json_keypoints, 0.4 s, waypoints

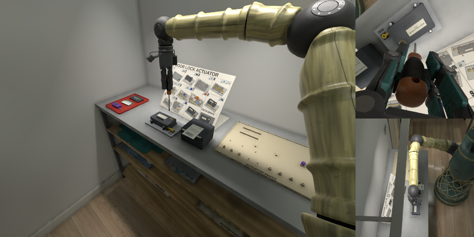R 834 -87 230, 0 -1 -100, 98 -18 1, 30. Base. Camera 138 -16 491, 82 -15 -55, -17 -98 0
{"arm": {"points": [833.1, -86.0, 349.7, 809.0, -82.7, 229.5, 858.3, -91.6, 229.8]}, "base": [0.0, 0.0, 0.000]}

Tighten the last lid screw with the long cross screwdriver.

{"arm": {"points": [806.4, -108.2, 343.8, 797.9, -114.8, 223.8, 815.4, -104.5, 223.7]}}
